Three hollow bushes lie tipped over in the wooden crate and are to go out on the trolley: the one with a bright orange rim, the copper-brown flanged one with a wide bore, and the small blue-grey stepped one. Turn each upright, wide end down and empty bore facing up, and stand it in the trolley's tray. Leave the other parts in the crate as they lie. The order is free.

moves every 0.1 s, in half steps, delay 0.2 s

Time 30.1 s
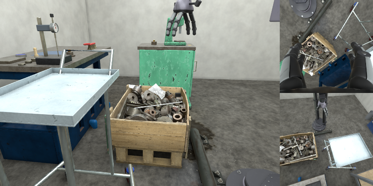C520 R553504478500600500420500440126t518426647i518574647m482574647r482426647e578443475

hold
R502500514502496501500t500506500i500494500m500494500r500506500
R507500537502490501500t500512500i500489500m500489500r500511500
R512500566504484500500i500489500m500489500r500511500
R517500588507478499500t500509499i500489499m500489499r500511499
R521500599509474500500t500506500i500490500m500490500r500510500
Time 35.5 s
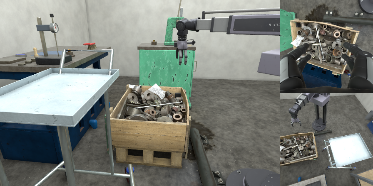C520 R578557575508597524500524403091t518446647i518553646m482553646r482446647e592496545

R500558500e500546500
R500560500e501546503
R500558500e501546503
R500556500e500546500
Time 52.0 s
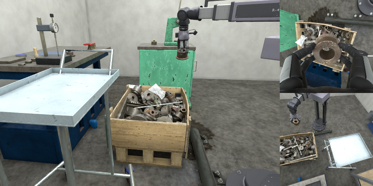C520 R579538572509596526501526403056t518466646i518539646m482540646r482464646e593480540

R501460498e501466507
Re500484504
hold
R499500497i501460488m501459488r501536488
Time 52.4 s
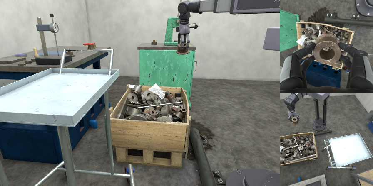C520 R579529572509597524500524403056t518466646i518539646m482540646r482464646e593471541

Re498508499
Re500508500
Re500506500
Re500508500
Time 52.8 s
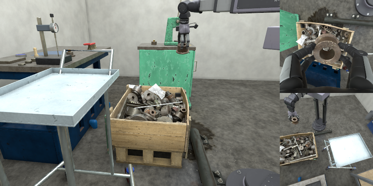C520 R579529572509597524500524403056t518466646i518538647m482540646r482464646e593470541

R499498497e498508499
R485498481e488508488
R467498462499498502500e476508472
R446500438498496504500e460508454
R432500425498494504500e450508442
R423500416498494504500e442508436
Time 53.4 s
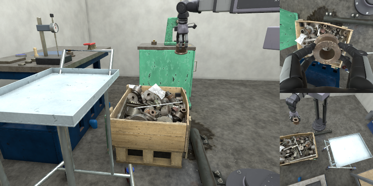C520 R574530567508597524501524403056t518466646i518538647m482540647r482464646e591470538

R423500416498494504500e442506436
R424500414496494505500e442506436
R425500412496494505500e441506438
R426500415496496505500e441506438
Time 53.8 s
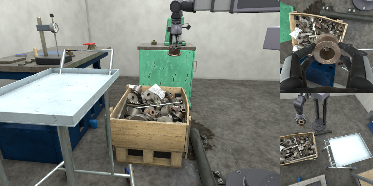C520 R559530550505597523505523403056t518466646i518538647m482540647r482464646e579470526

R428500416496496503500e441508438
R428500416496496503500e439508437
R427500413496496505500i501460487m501460488r501536488e440508435
R428498411496496505500e440506435
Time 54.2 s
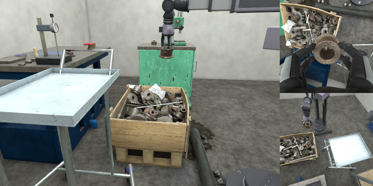C520 R541530530502598520508520402056t518466646i518538647m482540647r482464646e564470509

R428498411496496503500e437506433
R429500412496498503500e438508436
R428500411496498503500i501460487m501459488r501536488e435508433
R429500412496498503500e437508433
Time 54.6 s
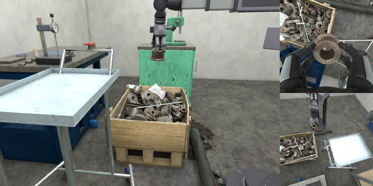C520 R528530514499598518510518402056t518466646i518538647m482540647r482464646e554470499

R430498410496498503500i501460487m501460488r501536487e434508434
R429500409495500502500e434508434
R429500409495500502500e432508434
R431500413495500502500e434508434
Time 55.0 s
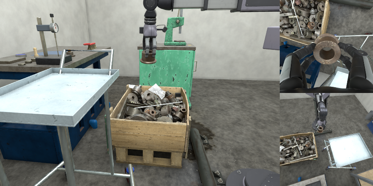C520 R511531493498599515510515402056t518466646i518538647m482540647r482464646e537470481

R432498411i501460487m501459487r501536487e435506433
R433498409496500503500e434506430
R431498409495502502500e432506429
R434498412i501460487m501460488r501537487e432508434
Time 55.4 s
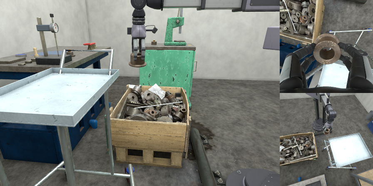C520 R496531475497599512510513401056t518466646i518538647m482540647r482464646e523470466

R431498409496502500500i501460487m501459488r501537488e428508429
R431498409496502500500i501460487m501460488r501536487e430508428
R432498411495504502500i501460487m501459487r501537487e431508431
R431498409495504502500e430508428
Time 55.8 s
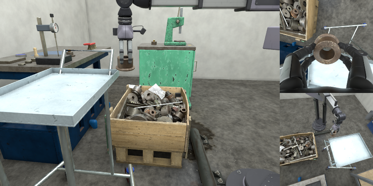C520 R484531458497599510509510401056t518466646i518538647m482540647r482464646e513470455

R433498409496504500500i501460487m501460488r501537487e430508428
R435498410496504500500e429508427
R434498412496504500500e430508426
R435498410496504500500i501460487m501459487r501537487e430508426
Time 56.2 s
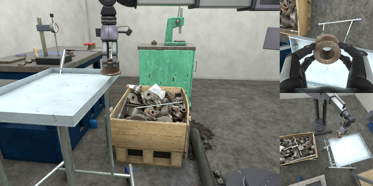C520 R470531440498600507506507400056t519466646i518538647m482540647r482464646e498470440

R433498409496506500500e429508423
R433498409496506500500i501460487m501460488r501537487e428508425
R432496407496506500500e427508422
R433496409496506498500i501461487m501459487r501537487e427506422
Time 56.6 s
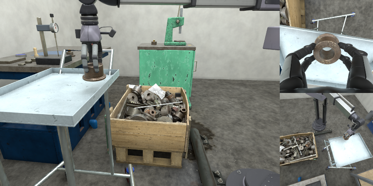C520 R456532421498600505502505400056t519466646i518538647m482540647r482464646e484470424

R434496408496506498500e427508422
R435498410496506500500e429508423
R435498410496508500500i501461487m501460487r501537487e430508424
R446496424i501461487m501460488r501537487e439508434
